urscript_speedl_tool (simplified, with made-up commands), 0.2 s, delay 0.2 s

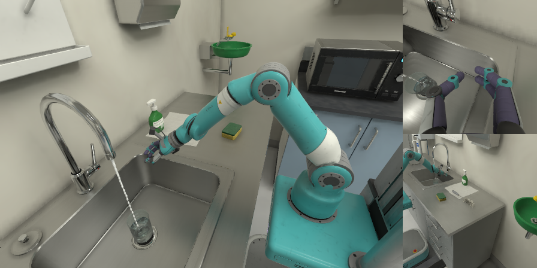R -209 466 534, -82 58 2, -5 -11 99, 17, tips 0 -17 122, 10 15 123, -10 15 123. Camera 1429, -1 57 82, 100 2 0

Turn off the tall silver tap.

speedl(in_tool([0.089, -0.031, 0.036, 0.01, 0.26, 0.07]), a=5)
rq_move(246)
set_thumb([0.000, 0.011, 0.000])
set_index([0.000, -0.013, 0.000])
set_middle([0.000, -0.013, 0.000])
